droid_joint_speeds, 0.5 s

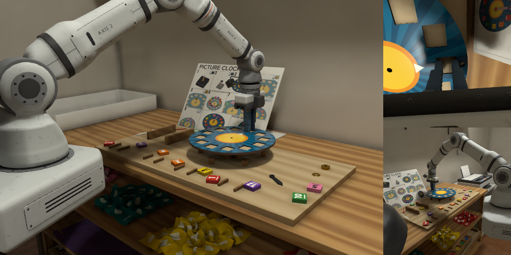R joints 30 55 72 0 52 -101, 644 -329 884, 1 0 -100, 95 -32 1, 15. Torso joints 533. Base. Camera -442 -612 1201, 88 40 -27, 41 -91 -3

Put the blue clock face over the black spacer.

[0.00, 0.04, 0.00, 0.00, -0.03, 0.00, 0.76, 0.000, 0.000, 0.000, 0.000]
